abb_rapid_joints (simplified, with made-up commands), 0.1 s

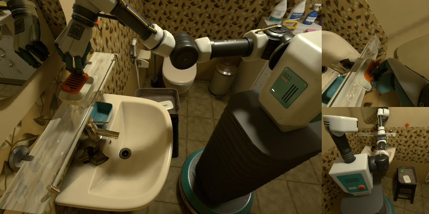R joints 84 7 52 31 -101 -61, 695 -228 1218, 30 -12 -95, 44 90 2, 0, tips 15 38 124, 24 53 125, 6 52 124, -10 43 56, -22 42 51. Torso joints 361. Base. Camera 569 258 1566, -19 -61 -77, -96 26 3
MoveAbsJ [84.1,6.7,52.0,31.1,-101.0,-61.0], v10, fine, tool0;
g_MoveTo 0.0;
Set_thumb [15.4,37.9,123.7];
Set_index [24.0,52.8,125.1];
Set_middle [5.6,52.5,124.0];
Set_ring [-10.0,43.2,55.8];
Set_little [-21.7,41.5,51.0];
Set_torso [361.0];
Set_base [0.0,0.0,0.0];

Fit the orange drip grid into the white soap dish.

MoveAbsJ [87.1,7.4,43.1,32.5,-99.1,-64.5], v400, fine, tool0;
g_MoveTo 0.6;
Set_thumb [17.3,50.8,119.7];
Set_index [22.2,46.5,122.8];
Set_middle [5.7,45.5,120.0];
Set_ring [-10.1,43.5,55.5];
Set_little [-21.0,40.7,51.8];
Set_base [0.0,0.1,0.0];
